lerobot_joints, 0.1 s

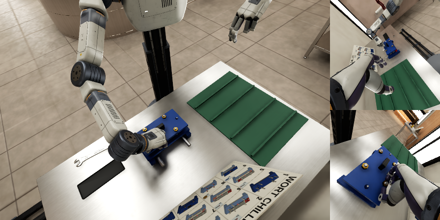R joints 56 24 -51 51 89 -93 -101, 588 -187 83, 1 0 -100, -45 89 0, 13, tips 18 27 106, 18 67 107, 7 44 74, -10 40 66, -22 40 59. L joints 107 83 -95 129 114 -64 -25, 388 243 347, 0 0 -100, -37 93 0, 70, tips 15 -5 125, 24 -89 125, 6 -89 125, -10 -40 66, -22 -40 59. Torso joints 838. Base. Camera 898 -171 745, -57 9 -82, 29 95 -10
{"right_j1.pos": 55.7, "right_j2.pos": 24.4, "right_j3.pos": -51.2, "right_j4.pos": 50.9, "right_j5.pos": 88.6, "right_j6.pos": -92.8, "right_j7.pos": -100.5, "right_grip.pos": 14, "right_thumb_x.pos": 17.7, "right_thumb_y.pos": 27.2, "right_thumb_z.pos": 106.1, "right_index_x.pos": 17.6, "right_index_y.pos": 66.8, "right_index_z.pos": 107.5, "right_middle_x.pos": 6.7, "right_middle_y.pos": 43.9, "right_middle_z.pos": 73.6, "right_ring_x.pos": -9.6, "right_ring_y.pos": 40.3, "right_ring_z.pos": 65.9, "right_little_x.pos": -21.7, "right_little_y.pos": 39.6, "right_little_z.pos": 58.6, "left_j1.pos": 106.6, "left_j2.pos": 82.9, "left_j3.pos": -94.6, "left_j4.pos": 128.5, "left_j5.pos": 113.6, "left_j6.pos": -63.8, "left_j7.pos": -24.6, "left_grip.pos": 73, "left_thumb_x.pos": 14.7, "left_thumb_y.pos": -4.5, "left_thumb_z.pos": 124.7, "left_index_x.pos": 23.6, "left_index_y.pos": -89.5, "left_index_z.pos": 125.4, "left_middle_x.pos": 6.3, "left_middle_y.pos": -89.2, "left_middle_z.pos": 125.4, "left_ring_x.pos": -9.7, "left_ring_y.pos": -40.4, "left_ring_z.pos": 65.8, "left_little_x.pos": -21.8, "left_little_y.pos": -39.5, "left_little_z.pos": 59.2, "t1.pos": 838.2, "forward.pos": 0.0, "left.pos": 0.0, "turn_left.pos": 0.0}

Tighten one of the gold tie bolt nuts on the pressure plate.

{"right_j1.pos": 58.6, "right_j2.pos": 21.2, "right_j3.pos": -53.3, "right_j4.pos": 44.8, "right_j5.pos": 87.9, "right_j6.pos": -98.3, "right_j7.pos": -110.4, "right_grip.pos": 14, "right_thumb_x.pos": 17.4, "right_thumb_y.pos": 26.6, "right_thumb_z.pos": 106.5, "right_index_x.pos": 17.5, "right_index_y.pos": 67.5, "right_index_z.pos": 107.7, "right_middle_x.pos": 6.7, "right_middle_y.pos": 43.9, "right_middle_z.pos": 73.7, "right_ring_x.pos": -9.6, "right_ring_y.pos": 40.3, "right_ring_z.pos": 66.0, "right_little_x.pos": -21.6, "right_little_y.pos": 39.6, "right_little_z.pos": 58.7, "left_j1.pos": 106.7, "left_j2.pos": 82.9, "left_j3.pos": -94.6, "left_j4.pos": 128.8, "left_j5.pos": 113.5, "left_j6.pos": -63.8, "left_j7.pos": -24.2, "left_grip.pos": 73, "left_thumb_x.pos": 14.6, "left_thumb_y.pos": -4.6, "left_thumb_z.pos": 124.8, "left_index_x.pos": 23.6, "left_index_y.pos": -90.0, "left_index_z.pos": 125.4, "left_middle_x.pos": 6.2, "left_middle_y.pos": -89.8, "left_middle_z.pos": 125.4, "left_ring_x.pos": -9.7, "left_ring_y.pos": -40.4, "left_ring_z.pos": 65.8, "left_little_x.pos": -21.6, "left_little_y.pos": -39.5, "left_little_z.pos": 59.3, "t1.pos": 838.2, "forward.pos": 0.1, "left.pos": -0.1, "turn_left.pos": 0.0}
